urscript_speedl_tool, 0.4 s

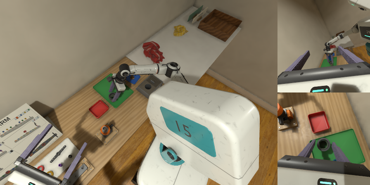R -155 891 499, -38 91 -16, -40 0 92, 73. L -238 526 119, 37 7 92, 87 33 -38, 128. Base. Camera 961, 3 86 51, 100 -4 0

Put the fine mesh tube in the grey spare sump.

speedl(in_tool([-0.001, 0.001, 0.003, 0.00, -0.02, 0.00]), a=5) # right
rq_move(147) # right
speedl(in_tool([0.000, 0.000, 0.000, 0.00, 0.00, 0.00]), a=5) # left
rq_move(0) # left
set_base([0.000, 0.000, 0.000])
